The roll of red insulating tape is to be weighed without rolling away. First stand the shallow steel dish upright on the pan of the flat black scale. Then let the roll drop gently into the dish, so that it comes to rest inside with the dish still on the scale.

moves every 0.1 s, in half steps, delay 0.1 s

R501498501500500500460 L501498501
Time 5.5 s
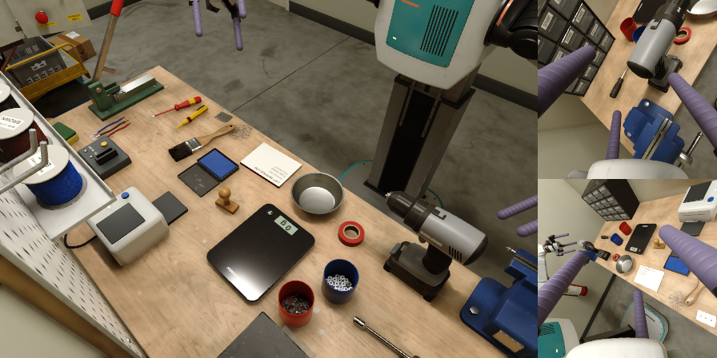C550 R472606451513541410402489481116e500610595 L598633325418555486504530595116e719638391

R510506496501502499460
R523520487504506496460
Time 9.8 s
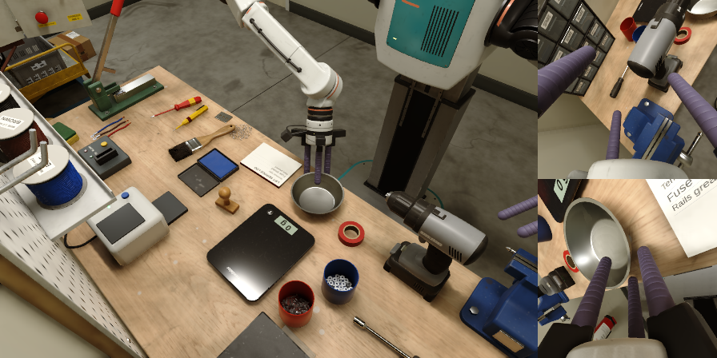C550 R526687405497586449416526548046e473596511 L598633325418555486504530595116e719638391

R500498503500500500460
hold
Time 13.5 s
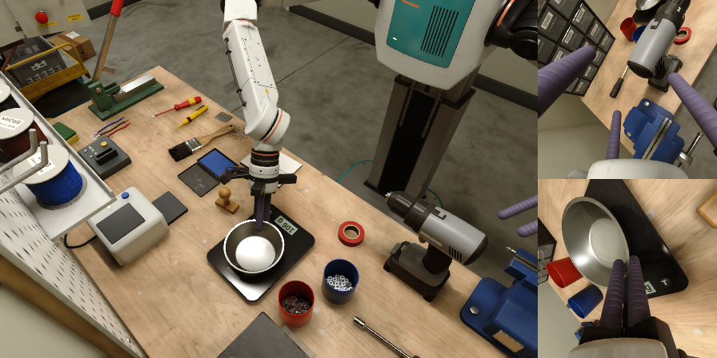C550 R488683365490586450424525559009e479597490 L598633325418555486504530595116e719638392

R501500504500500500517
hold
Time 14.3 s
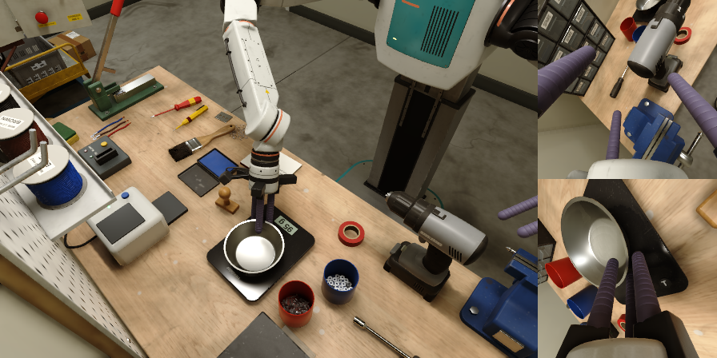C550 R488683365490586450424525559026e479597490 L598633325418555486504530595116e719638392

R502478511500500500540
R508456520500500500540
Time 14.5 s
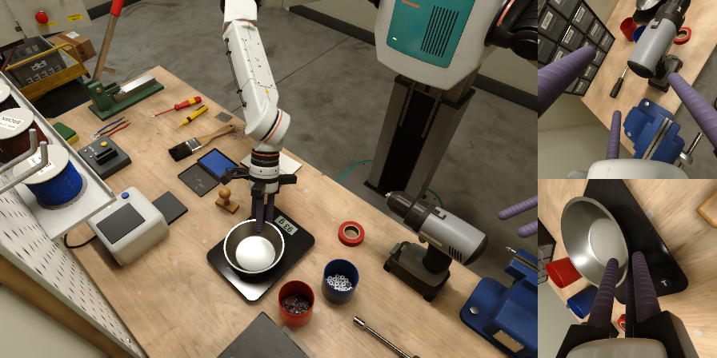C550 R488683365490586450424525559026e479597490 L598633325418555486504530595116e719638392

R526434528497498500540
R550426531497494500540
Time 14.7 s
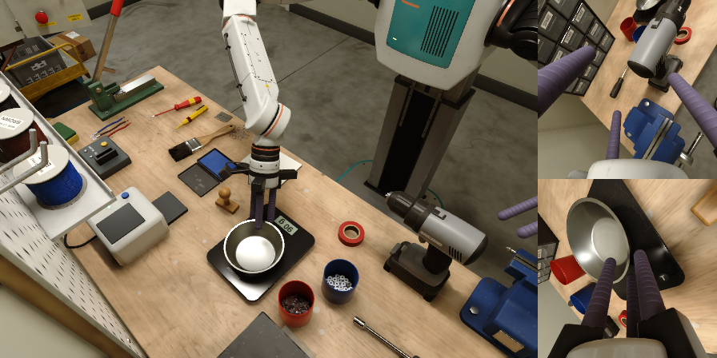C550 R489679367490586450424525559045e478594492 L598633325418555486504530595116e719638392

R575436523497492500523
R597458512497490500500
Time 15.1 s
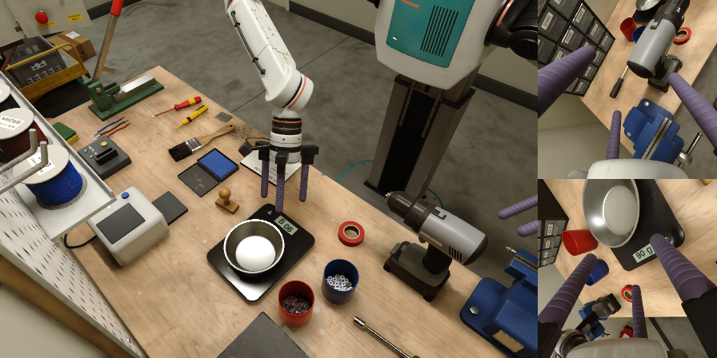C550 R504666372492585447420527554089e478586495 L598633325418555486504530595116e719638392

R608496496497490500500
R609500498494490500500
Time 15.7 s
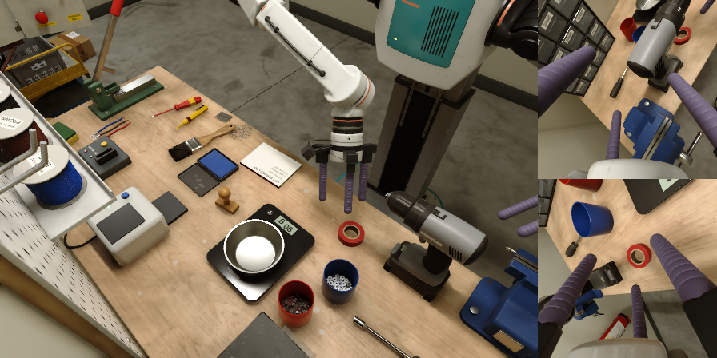C550 R539667370499583444414528543089e485586482 L598633325418555486504530595116e719638391

R510524499
hold
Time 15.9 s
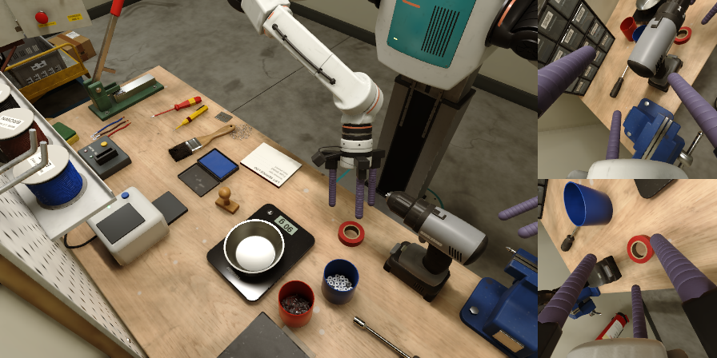C550 R543672369500582443413528541089e486588479 L598633325418555486504530595116e719638391

hold
hold
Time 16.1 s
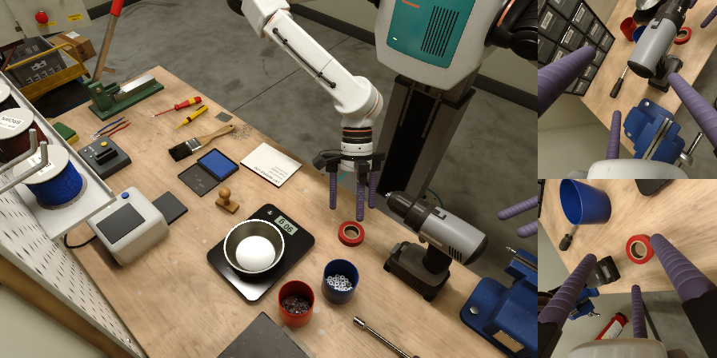C550 R543673368500582443413529541089e486589479 L597633325418555486504530595116e719638391

R499516490
R498536477
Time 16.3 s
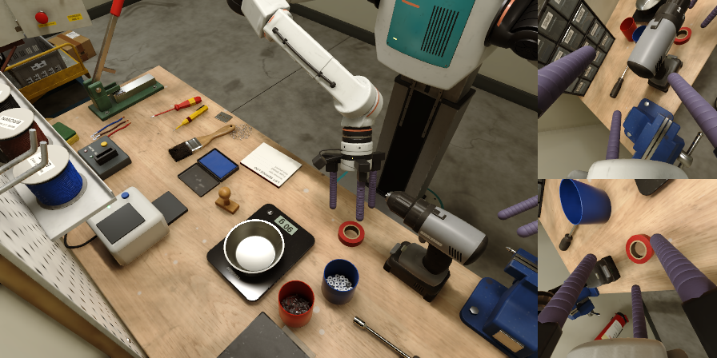C550 R543673369500582443413529541089e486589479 L598633325418555486504530595116e719638391

R500548467
R500552465499498499500
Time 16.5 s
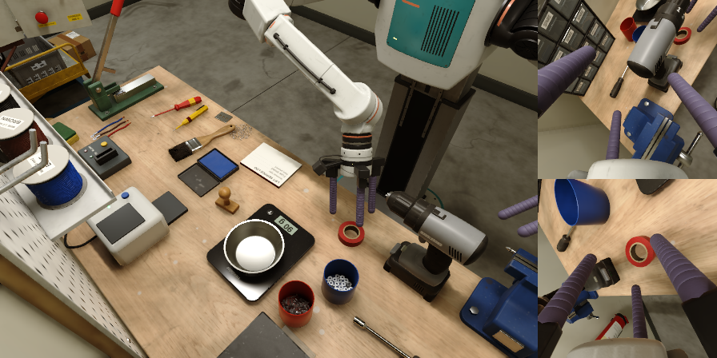C550 R543677366500582443413529541089e487592476 L598633325418555486504530595116e719638391

R500544470
R499530482499500501500
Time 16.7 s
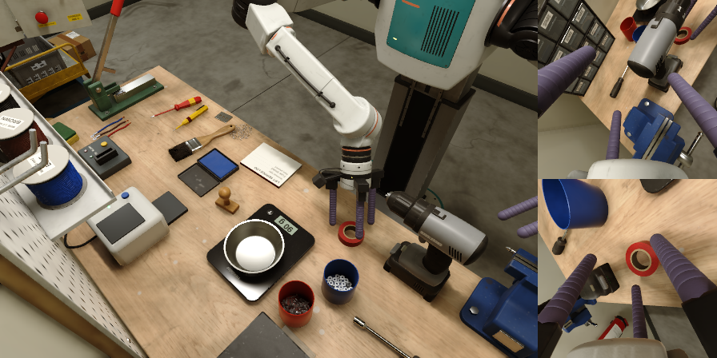C550 R543683361501582443413529540089e489596473 L598633325418555486504530595116e719638391

R499512493
hold
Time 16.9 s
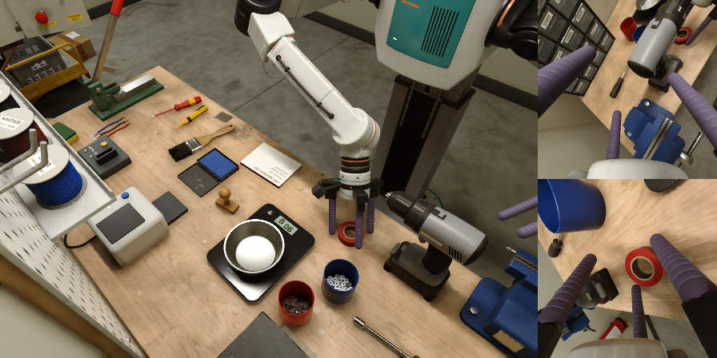C550 R543687359501582443413529540089e490599471 L598633325418555486504530595116e719638391

R500498503
hold
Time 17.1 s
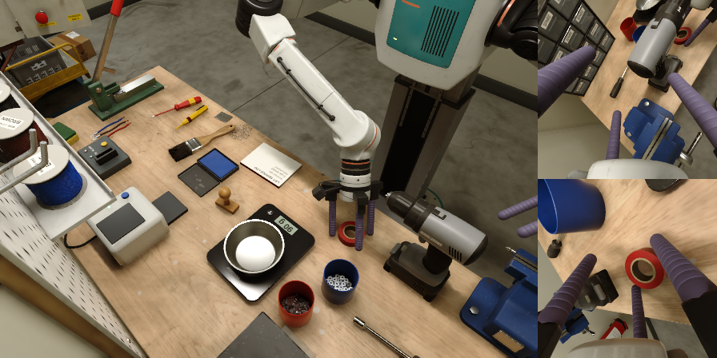C550 R543687358500582442413529540089e490600471 L598633325418555486504530595116e719638391

R500498503500500500478
hold
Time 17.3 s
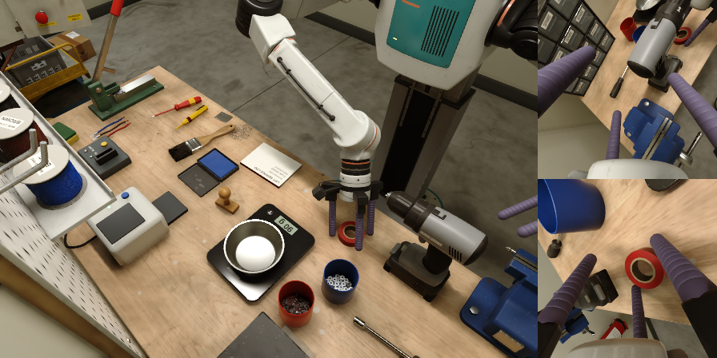C550 R543687358500582442413529540089e490600471 L598633325418555486504530595116e719638391

hold
hold
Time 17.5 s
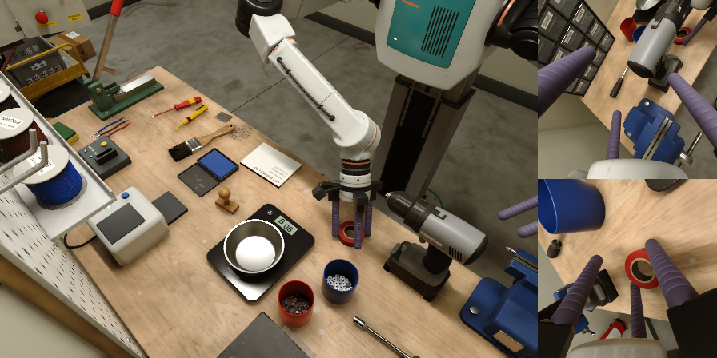C550 R543687358500582443413529540073e490600471 L598633325418555486504530595116e719638391

R500498503
R500498503500500500492
hold
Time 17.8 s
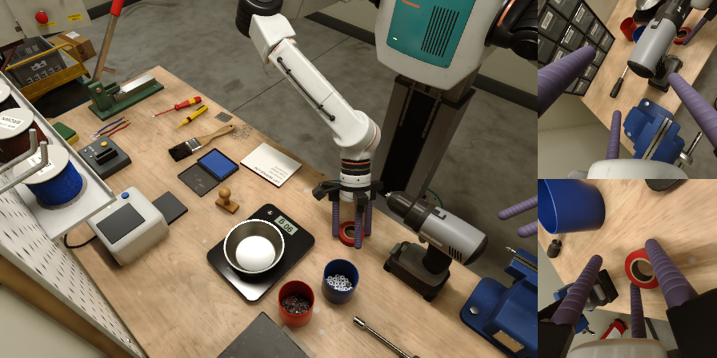C550 R543687358500582442413529540072e490600471 L598633325418555486504530595116e719638391

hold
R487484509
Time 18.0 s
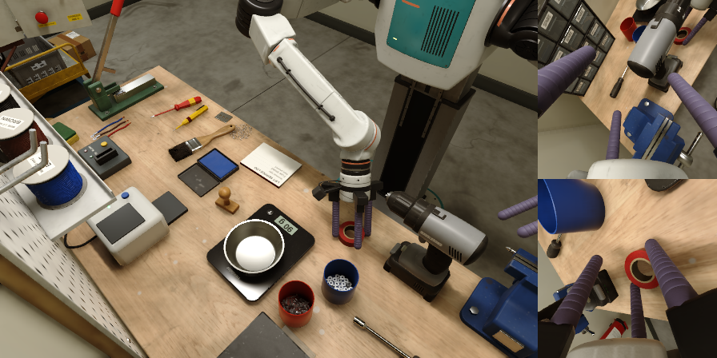C550 R543687358500582443413529540072e490600470 L598633325418555486504530595116e719638391

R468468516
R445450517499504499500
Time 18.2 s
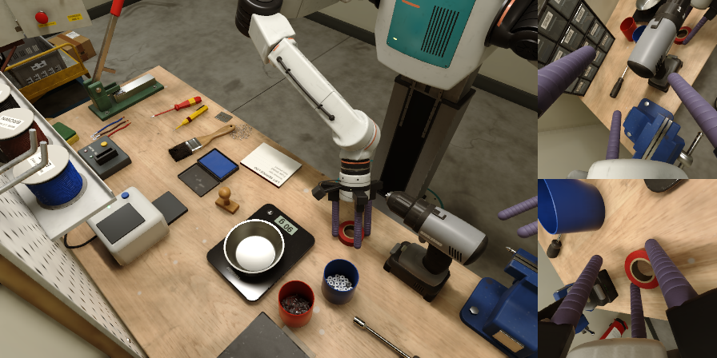C550 R542686359500582443413528540072e490599471 L598633325418555486504530595116e719638391

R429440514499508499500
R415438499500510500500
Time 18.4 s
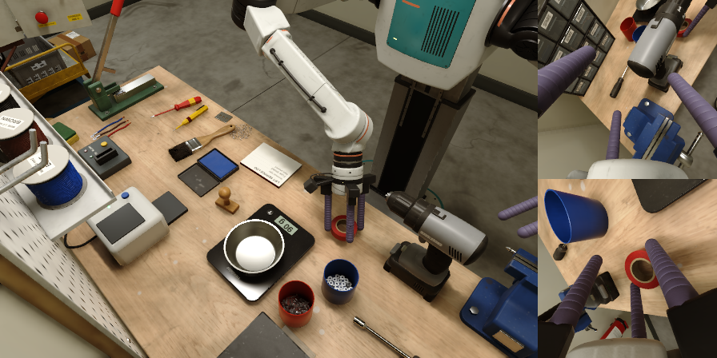C550 R537681361500582442414529541073e487596476 L598633325418555486504530595116e719638391

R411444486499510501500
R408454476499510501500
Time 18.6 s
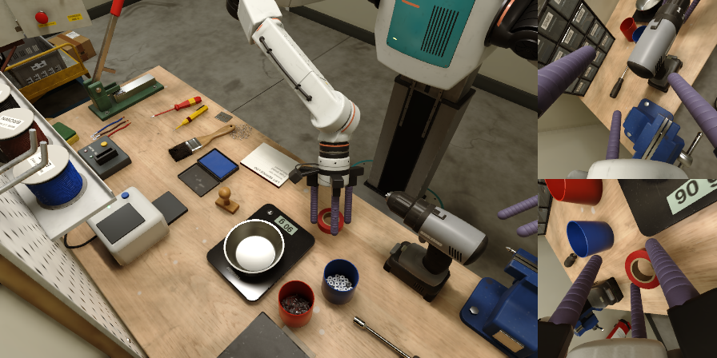C550 R527675361498581442415529544074e485592480 L598633325418555486504530595116e719638391

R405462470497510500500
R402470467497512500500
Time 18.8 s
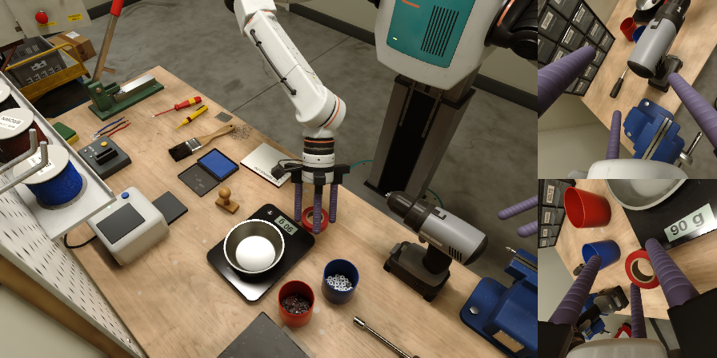C550 R517670358495581442417529547074e484590482 L598633325418555486504530595116e719638391

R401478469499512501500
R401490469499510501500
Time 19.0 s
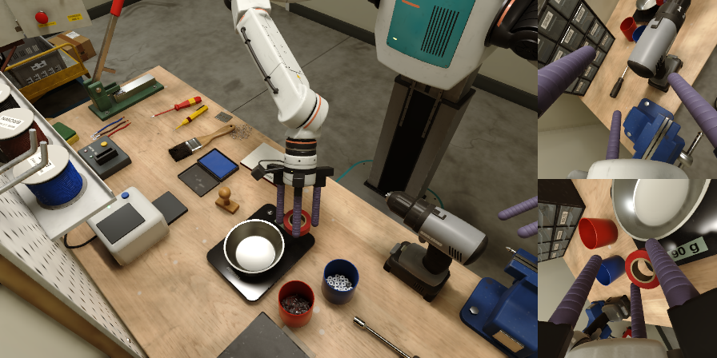C550 R506666354493581441419530550074e483590483 L598633325418555486504530595116e719638391

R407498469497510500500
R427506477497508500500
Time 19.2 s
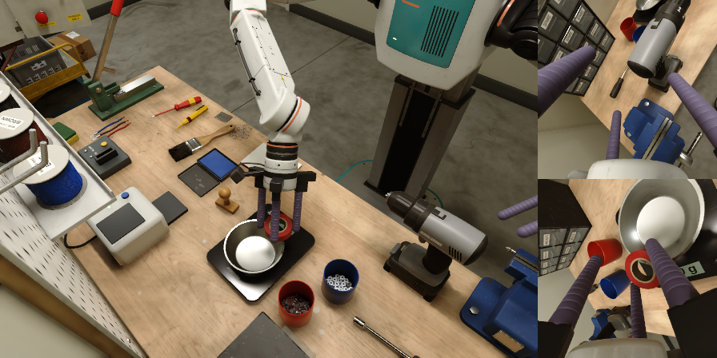C550 R495665350491581442421530553073e484592482 L598633325418555486504530595116e719638391

R454510485497506503500
R479506495
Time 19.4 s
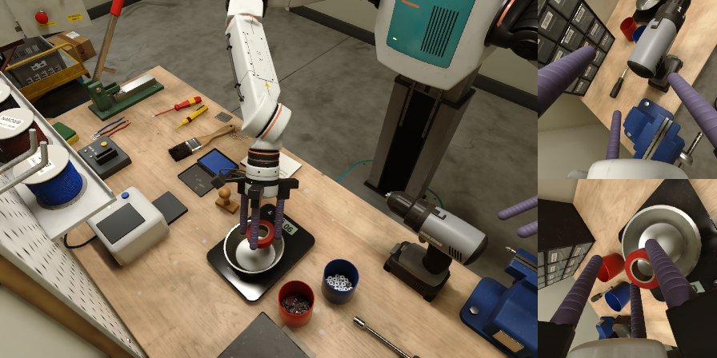C550 R487666347490581442423531556072e484594480 L598633325418555486504530595116e719638392

hold
R500496506
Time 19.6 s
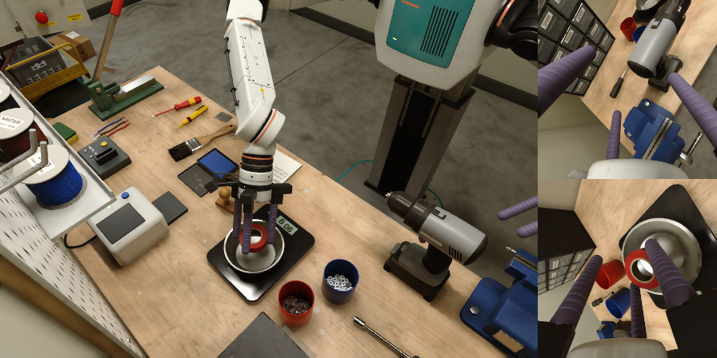C550 R484667345488580441423530557072e485595479 L598633325418555486504530595116e719638392

hold
hold
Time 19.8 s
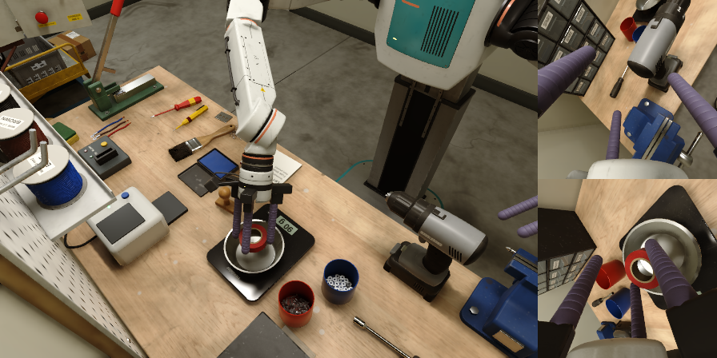C550 R484667346488580441423530557072e485595480 L598633325418555486504530595116e719638392

hold
R501512501
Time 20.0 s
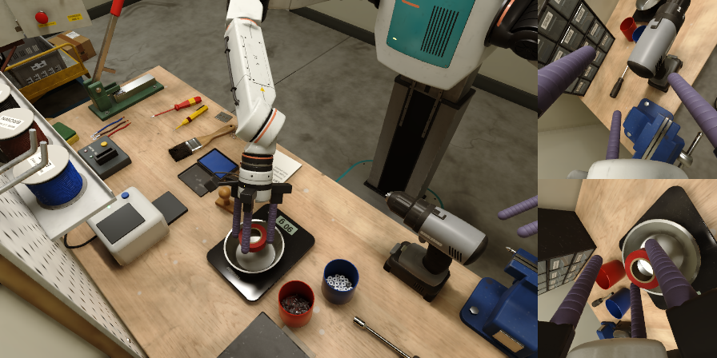C550 R484667346488580441423530557072e485595480 L598633325418555486504530595116e719638392

R501526501501500499500
R501538501
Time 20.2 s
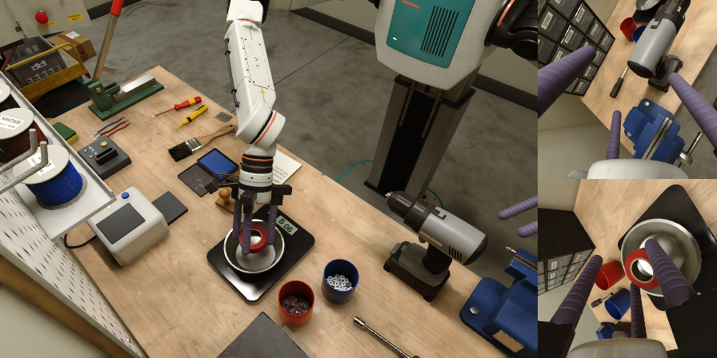C550 R484669345488580441423530557072e485596479 L598633325418555486504530595116e719638392

R501542501
R501538504
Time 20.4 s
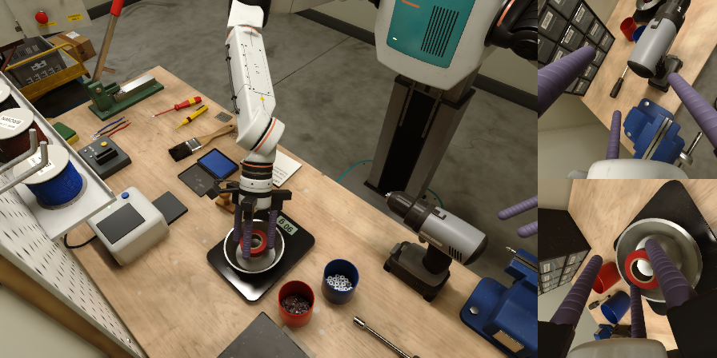C550 R484674345488581442423530557072e485598478 L598633325418555486504530595116e719638392

R501526504
R501512504
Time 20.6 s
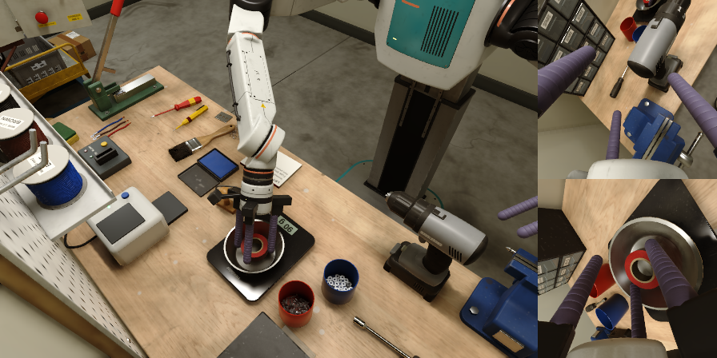C550 R484678345488580442423530557072e485600478 L598633325418555486504530595116e719638392

hold
hold
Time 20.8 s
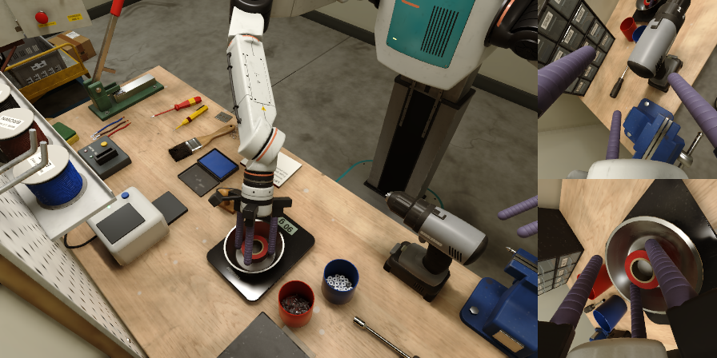C550 R484679345488580442423530557072e485601478 L598633325418555486504530595116e719638392

R500498503
R500498503500500500510
R500498503500500500509
hold
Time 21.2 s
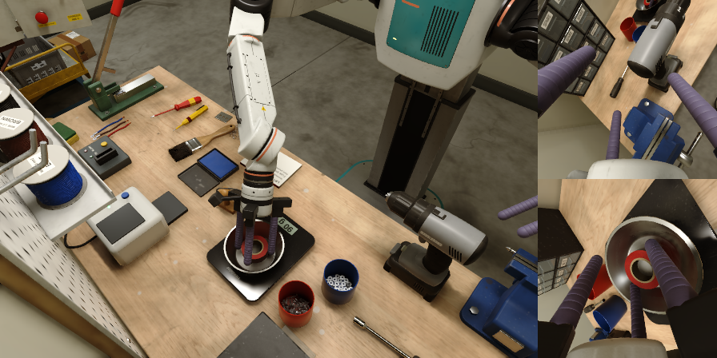C550 R484679345488580442423530557072e485601478 L598633325418555486504530595116e719638392

hold
R501494504
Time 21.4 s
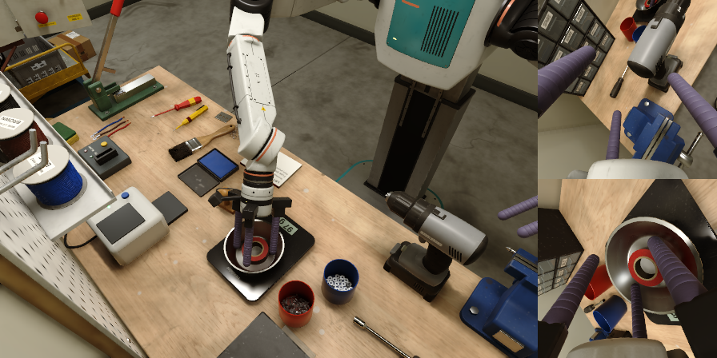C550 R484679345488580442423530557081e485601478 L598633325418555486504530595116e719638392

R501478510
R503456519
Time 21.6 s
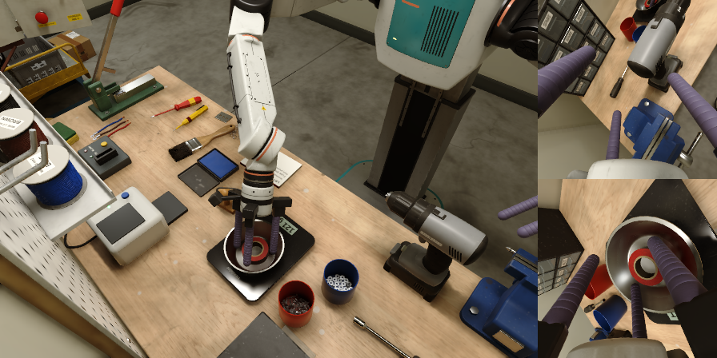C550 R484679346488580442423530557081e485601478 L598633325418555486504530595116e719638392

R507430531
R508414544
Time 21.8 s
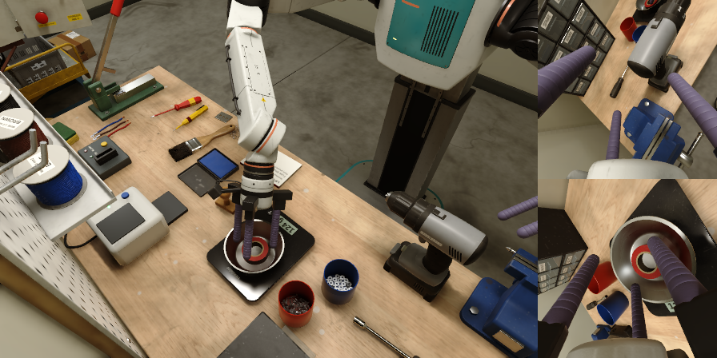C550 R485673348488580442423530557081e484598480 L598633325418555486504530595116e719638392

R509408551
R510412553
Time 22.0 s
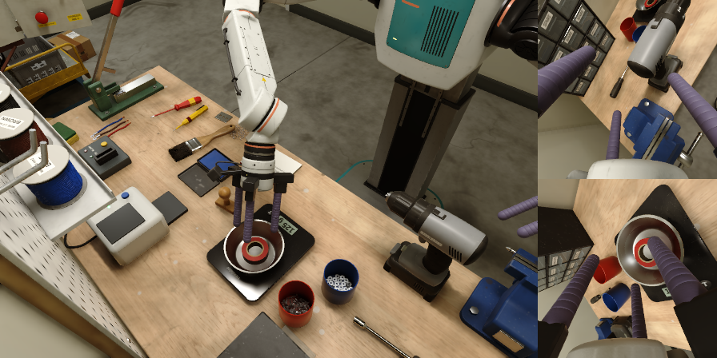C550 R485663353488580441423530557081e482592485 L598633325418555486504530595116e719638392

R509430543
R506452530
